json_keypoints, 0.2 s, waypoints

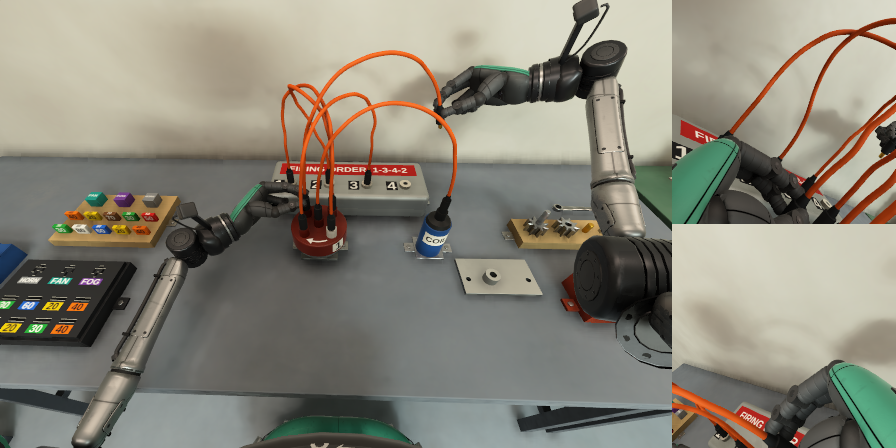R 611 -181 261, -30 83 -47, 94 34 1, 8, tips 14 33 124, 24 54 125, 7 58 126, -10 43 56, -22 42 51. L 502 87 113, 6 -99 -12, -98 -3 -21, 6, tips 24 -41 123, 28 -62 128, 7 -60 126, -10 -43 56, -22 -42 51. Base. Camera 106 2 499, 66 2 -75, 3 -100 0
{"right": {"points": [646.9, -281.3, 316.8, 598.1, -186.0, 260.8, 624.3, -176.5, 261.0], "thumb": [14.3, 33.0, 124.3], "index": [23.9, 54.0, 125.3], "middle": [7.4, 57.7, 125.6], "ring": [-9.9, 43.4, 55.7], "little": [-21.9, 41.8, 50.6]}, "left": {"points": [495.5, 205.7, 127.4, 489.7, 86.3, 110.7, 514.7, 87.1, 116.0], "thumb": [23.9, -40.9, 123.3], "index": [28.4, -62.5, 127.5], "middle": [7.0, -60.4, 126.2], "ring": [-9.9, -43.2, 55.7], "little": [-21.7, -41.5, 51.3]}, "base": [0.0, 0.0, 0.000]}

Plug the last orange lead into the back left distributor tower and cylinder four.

{"right": {"points": [649.9, -281.0, 315.5, 604.6, -184.4, 259.7, 623.4, -177.6, 259.8], "thumb": [17.6, 59.2, 113.9], "index": [20.8, 41.4, 119.7], "middle": [5.6, 44.3, 119.1], "ring": [-10.0, 43.7, 55.5], "little": [-21.3, 41.3, 51.4]}, "left": {"points": [497.6, 205.6, 127.1, 494.5, 86.4, 110.8, 514.1, 87.0, 114.8], "thumb": [21.2, -78.1, 100.1], "index": [18.1, -32.0, 113.9], "middle": [4.6, -35.6, 112.8], "ring": [-10.1, -43.5, 55.5], "little": [-21.3, -41.5, 51.3]}, "base": [-0.3, -0.1, 0.000]}
